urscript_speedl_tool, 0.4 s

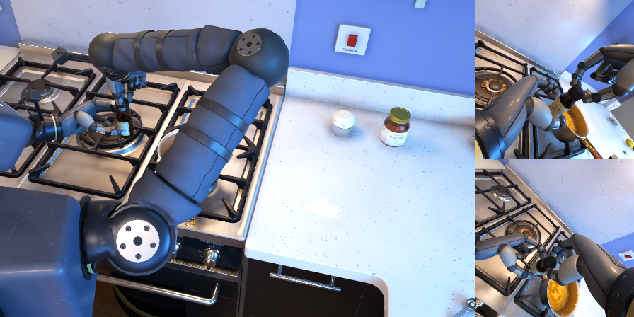R -230 713 917, 0 100 0, 5 0 100, 22, tips 16 27 124, 23 67 126, 6 62 125, -10 43 56, -22 41 51. L -247 780 921, 97 21 -15, -15 0 -99, 50, tips 15 -14 124, 23 -80 126, 6 -79 125, -10 -41 66, -21 -39 59. Camera 952, 3 69 72, 100 -4 0

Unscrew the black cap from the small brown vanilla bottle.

speedl(in_tool([0.000, 0.000, 0.000, 0.00, 0.00, 0.00]), a=5) # right
rq_move(238) # right
set_thumb([0.000, 0.000, 0.000]) # right
set_index([0.000, 0.000, 0.000]) # right
set_middle([0.000, 0.000, 0.000]) # right
set_ring([0.000, 0.000, 0.000]) # right
set_little([0.000, 0.000, 0.000]) # right
speedl(in_tool([-0.008, 0.001, 0.019, 0.00, 0.00, 0.00]), a=5) # left
rq_move(159) # left
set_thumb([0.000, -0.012, 0.000]) # left
set_index([0.000, 0.015, 0.000]) # left
set_middle([0.000, 0.016, 0.000]) # left
set_ring([0.000, 0.000, 0.000]) # left
set_little([0.000, 0.000, 0.000]) # left
